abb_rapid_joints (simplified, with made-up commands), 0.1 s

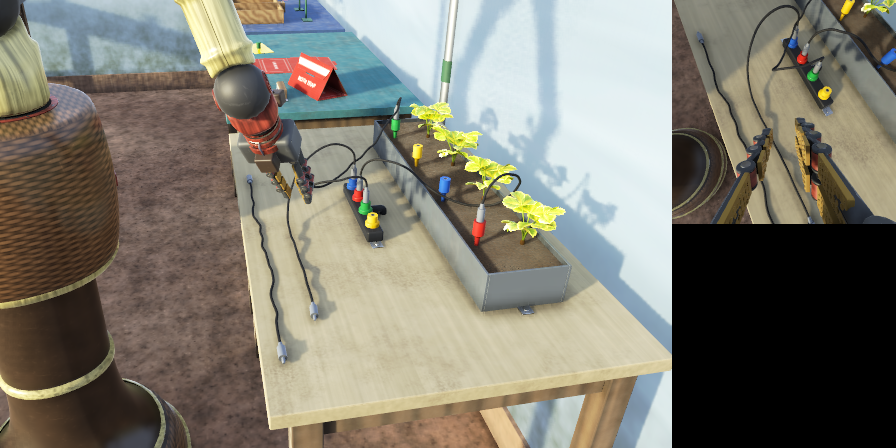R joints 58 35 17 104 60 41 21, 446 -375 162, 48 30 -83, 70 -70 15, 30. Torso joints 361. Base. Camera -43 -1260 670, 47 72 -50, 84 -54 2
MoveAbsJ [58.3,35.3,17.3,104.0,59.9,40.6,21.4], v10, fine, tool0;
g_MoveTo 30.1;
Set_torso [360.8];
Set_base [0.0,0.0,0.0];

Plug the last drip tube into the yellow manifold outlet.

MoveAbsJ [60.1,38.3,11.8,100.3,38.3,43.0,37.0], v400, fine, tool0;
Set_base [0.0,0.1,0.0];
